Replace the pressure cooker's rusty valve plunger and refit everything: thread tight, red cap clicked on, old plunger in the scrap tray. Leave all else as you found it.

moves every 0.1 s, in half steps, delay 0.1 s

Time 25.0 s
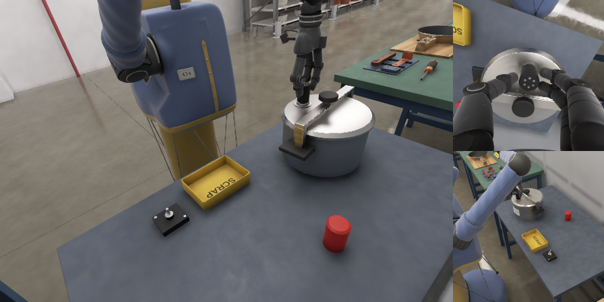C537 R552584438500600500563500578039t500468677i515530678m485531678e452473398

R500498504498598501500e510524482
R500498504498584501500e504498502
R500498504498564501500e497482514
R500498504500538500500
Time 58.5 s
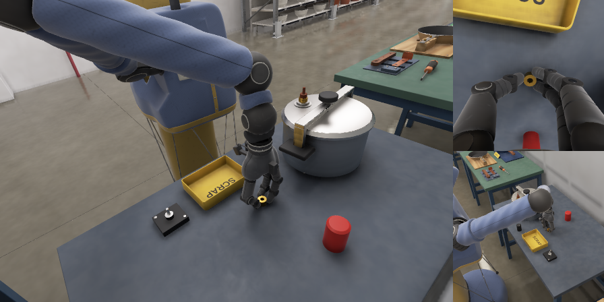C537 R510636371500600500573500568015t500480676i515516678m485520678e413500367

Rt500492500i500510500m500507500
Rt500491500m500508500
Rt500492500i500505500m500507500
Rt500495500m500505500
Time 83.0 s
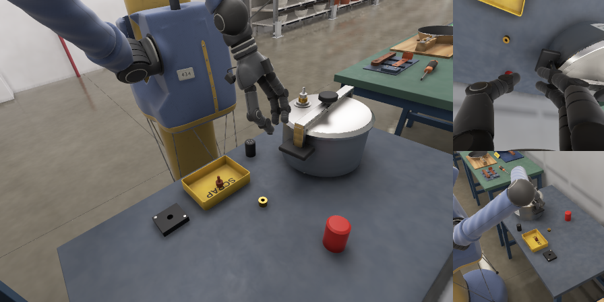C537 R520586387534592478561497579030t500473677i515526678m485526678e391475383

R465576439516512518500e509544464
R472586447521512527500e541538468
R480592460522512531500e568538470
R487598471522510531500e581542471
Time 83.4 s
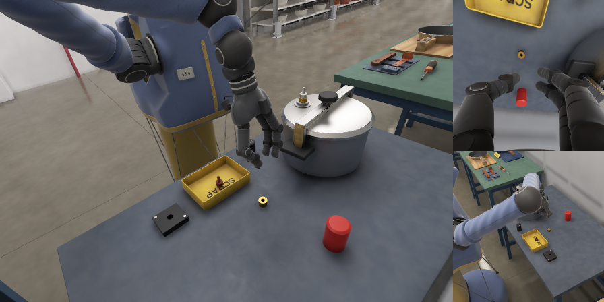C537 R512603374518598489568496573030t500473677i515526678m485526678e392484376

R492592484517508527500
R495580491512506519500
R497556499504504510500
R498532501500502504500
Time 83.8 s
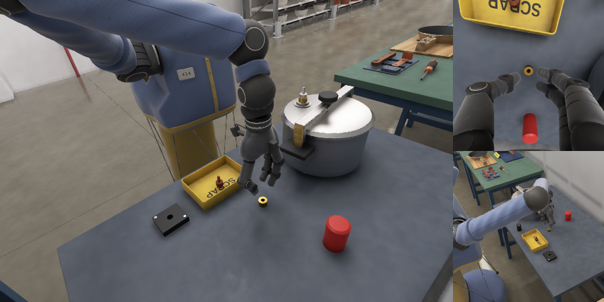C537 R510621371502600499572499569030t500473677i515526678m485526678e407493370

R499512503
hold
hold
R501506502
R503514501
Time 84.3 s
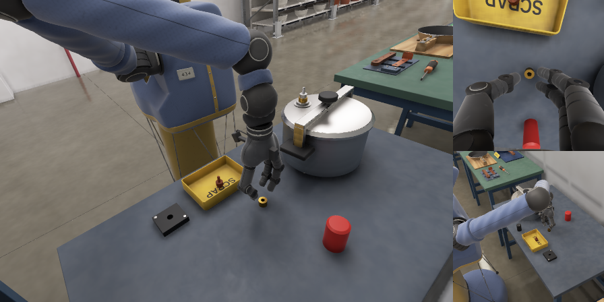C537 R510625371500600500573500568030t500473677i515526678m485526678e410496369

R503526498e506516491
R504532495e508520490
R501530497e507522489
R501524502e505520490
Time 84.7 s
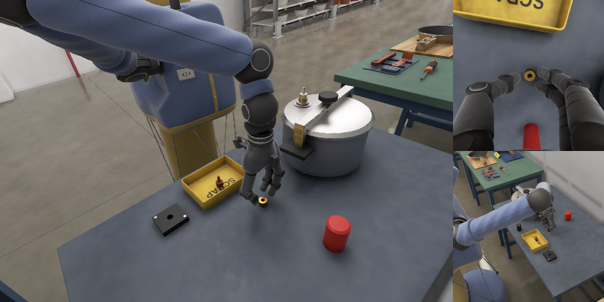C537 R511631370500600500573500568030t500473677i515526678m485526678e411498367

R501518502e502516492
R501512502e503514493
R499504503e500508496
Re498504497
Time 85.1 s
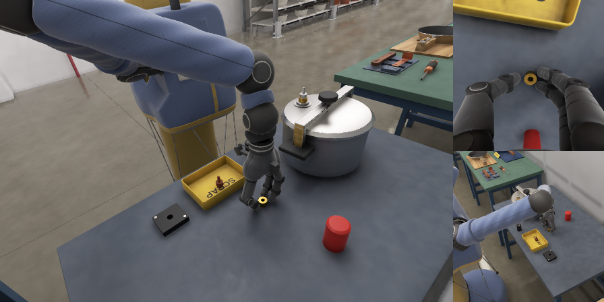C537 R511635370500600500573500568030t500473677i515526678m485526678e412501366

hold
hold
R501498502t500504500i500495500m500495500
Rt500505500i500494500
Ri500494500m500495500
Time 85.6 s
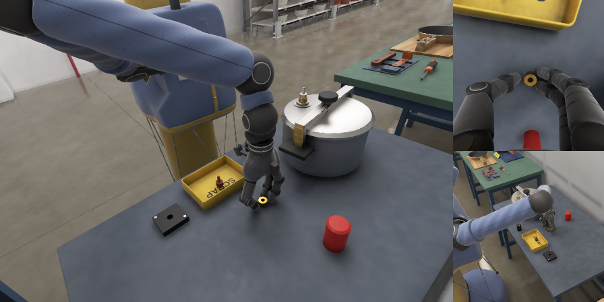C537 R511636370500600500573500568029t500473676i515525679m485525678e412501366

Rt500505500i500494500m500494500
Rt500505500i500494500m500494500
Rt500505500i500494500m500494500
Rt500501500i500498499m500499499
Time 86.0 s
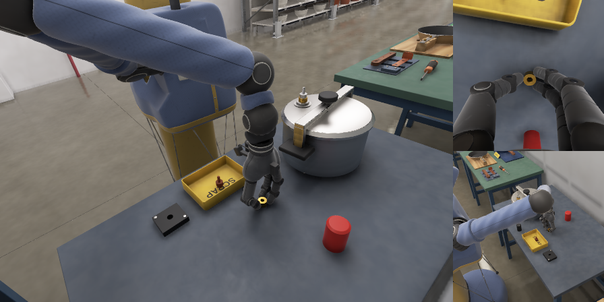C537 R511636370500600500573500568016t500479677i515518679m485518679e412501366

Rt500508497i500493497m500494497
Rt500516493i500488495m500488495
Rt500521490i500484493m500484493
R501494502
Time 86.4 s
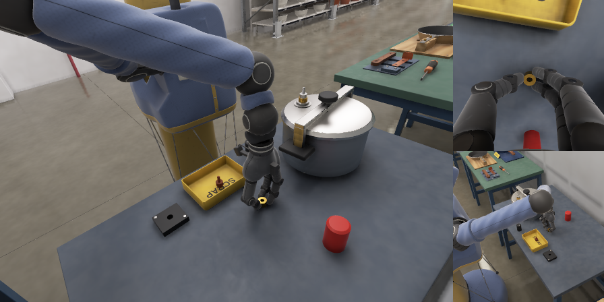C537 R511636370500600500573500568012t500481676i515516678m485517678e412501366

R501484502i500485493m500483493
R502470503499500498500t500519492i500485494
R501446506497498495500
R501424509494496490500e459464518
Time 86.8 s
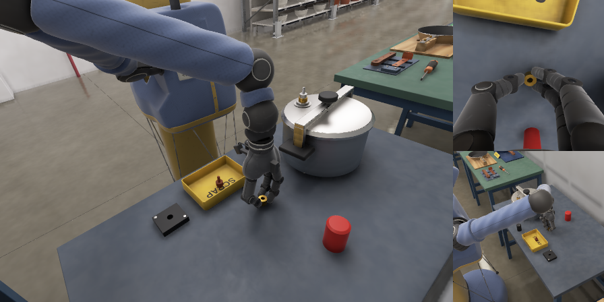C537 R511634369500600500573500568010t500482675i515514677m485517678e411500367

R505404516488494481500e436454523
R509396523483492476500e423456524
R513392532478490471500e419462524
R518396541477490470500e426466525
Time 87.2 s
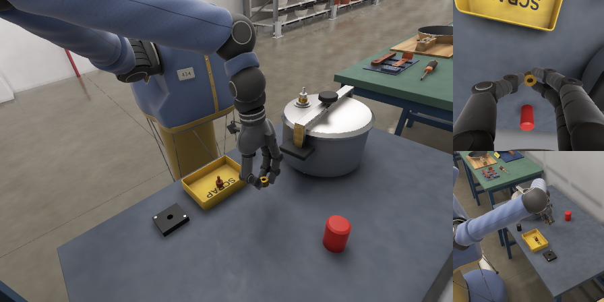C537 R512615372513599491570497572010t500482676i515514677m485517678e399490371

R526402550479490473500e449464527
R532410556484488482500e476460529
R540418565489488490500e505456532
R544424572493488497500e526452535
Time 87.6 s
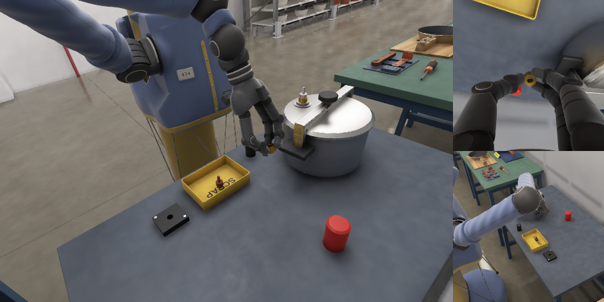C537 R516596380531593479564496577010t500482676i515514677m485517678e389481378

R545432578495488503500e539452537
R548438581496488505500e550454540
R550446585500488507500e559458539
R553452587504488510500e566462539
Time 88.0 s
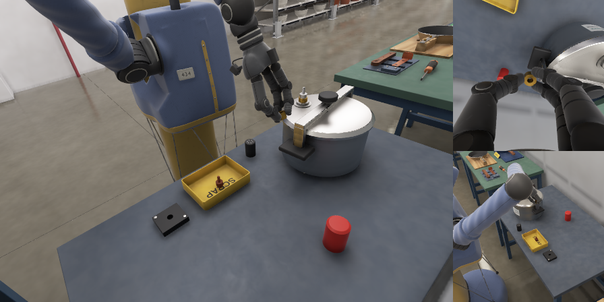C537 R527579397534591477556500583010t500482676i515514677m485517678e398470387

R556462590506488513500e575468538
R557468592508488514500e580474535
R558474594511490514500e582480534
R557480592510490513500e582486534
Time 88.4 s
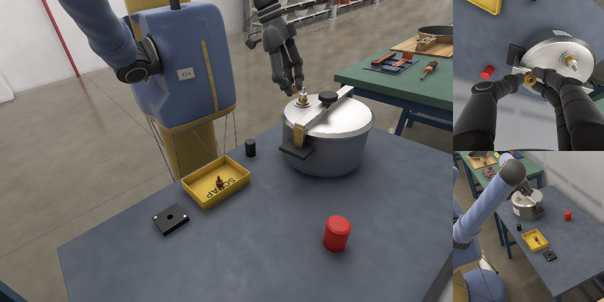C537 R538571416527595483549502587010t500482676i515514677m485517678e414462397

R552488585508492509500e575492531
R545492573506494506500e562496525
R532494556
R518498533500496500500
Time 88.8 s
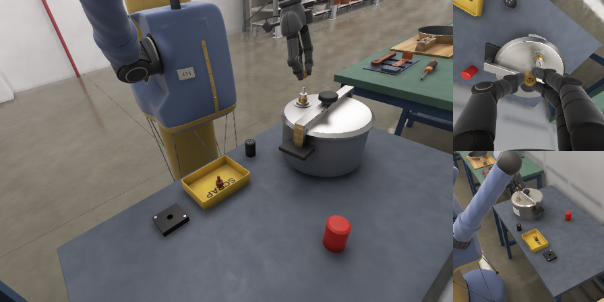C537 R549569434520597490544500590010t500482676i515514677m485517678e430458405

R508498516
hold
hold
hold
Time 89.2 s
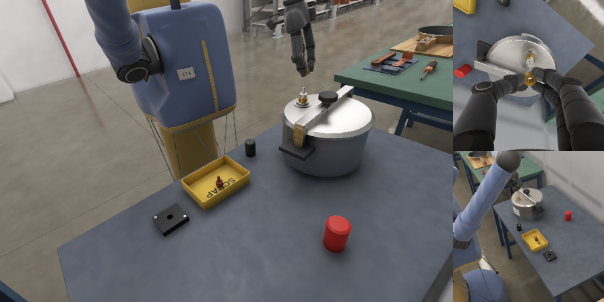C537 R551569438520597490542500591010t500482676i515514677m485517678e434458406

R504506502504500507500
R504514502507500515500
R507522500511500526500
R508526502514500531500
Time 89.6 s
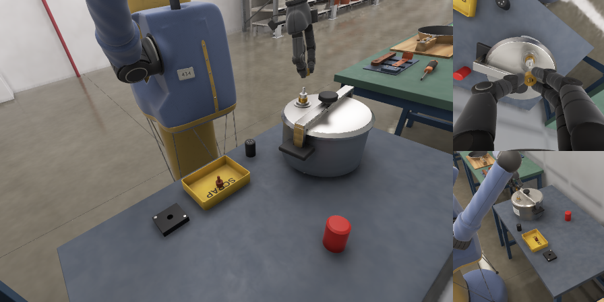C537 R551570438516598493542500591010t500482676i515514677m485517678e437459406

R506532501510500524500
R501536502e531516497
R497532502e514514492
R499522503e510512489
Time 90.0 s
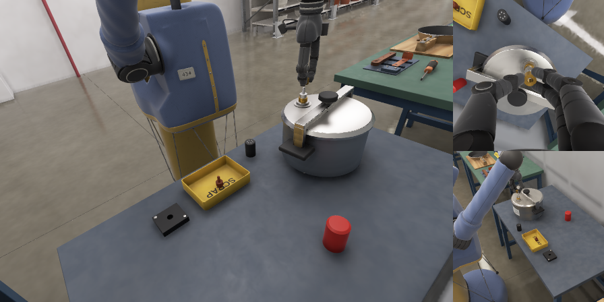C537 R552578438500600500542500591010t500482676i515514677m485517678e447463407

R500520504e510514489
R502522503e510514489
R502522503e508514490
R501516502e506510491
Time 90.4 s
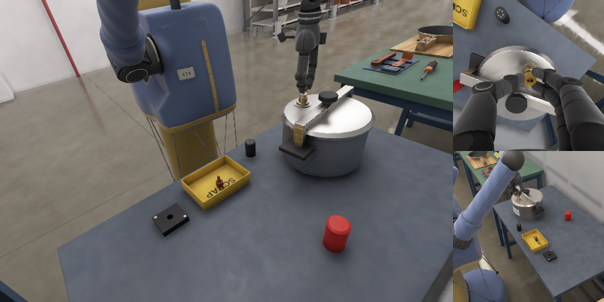C537 R552583438500600500542500591010t500482676i515514677m485517678e449465405

Re503506493
R499500503
hold
Ri500487495m500482493
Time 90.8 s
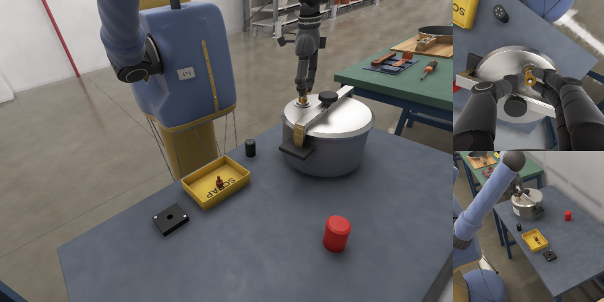C537 R552585438500600500542500591010t500482676i515514677m485517678e450466405

Rt500515494i500490496m500487495
Rt500505498i500496499m500495499
Rt500499500i500501500m500501500
Rt500498500i500502500m500502500
R501500502t500497500i500503500m500503500
Rt500496500i500504500m500504500
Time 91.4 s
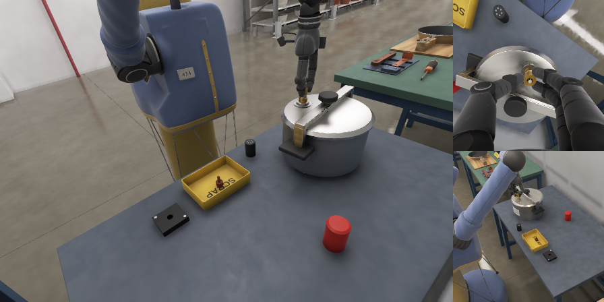C537 R552585438500600500542500591014t500480676i515516678m485518678e450466405

Rt500487500i500516500m500513500
Rt500489500i500518500m500513500
Ri500512500m500509500
Ri500504500m500503500
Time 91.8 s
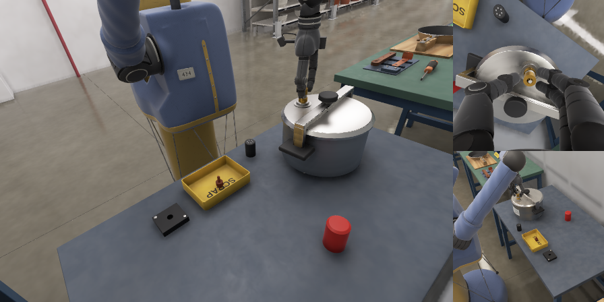C537 R552585438500600500542500591036t500470676i515528678m485528678e450466405

Ri500499500
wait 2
R502496503
R502492503
R499484503
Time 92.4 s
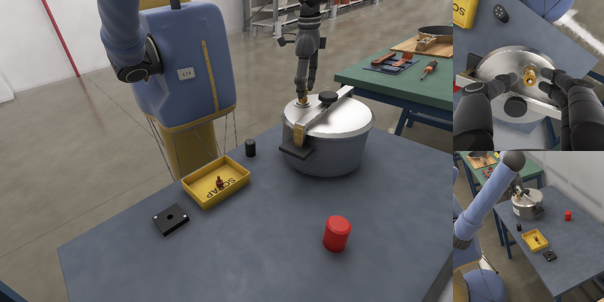C537 R552585438500600500542500591042t500467676i515532678m485532678e450466405

R499474503
R497462502
R487460501499496498500
R461470498497486495500e445480494
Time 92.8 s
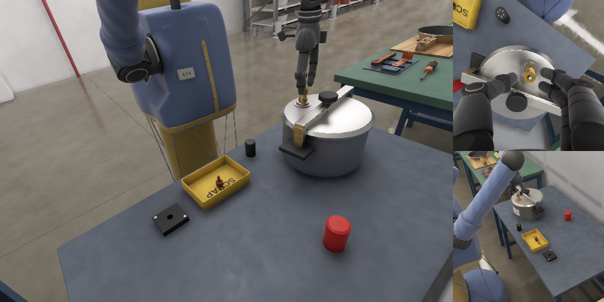C537 R552580438500600500542500591042t500467676i515532678m485532678e448464406

R432486493494478490500e415482480
R407502487488466481500e383488466
R395518485486456478500e366500458
R393534486486448485500e378510458
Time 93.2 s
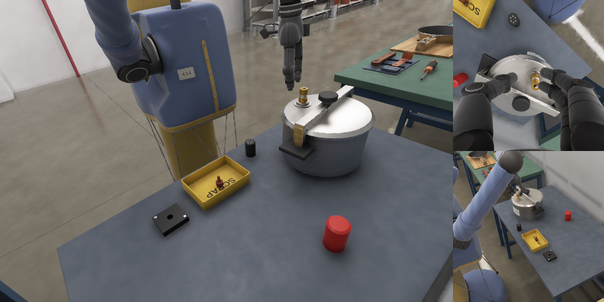C537 R539577436509599495527502596042t500467676i515532678m485532678e430460403

R400548486487444494500e406518462
R413566488489442502500e436524462
R426580491492442510500e467530462
R443594491497444518500e507540463
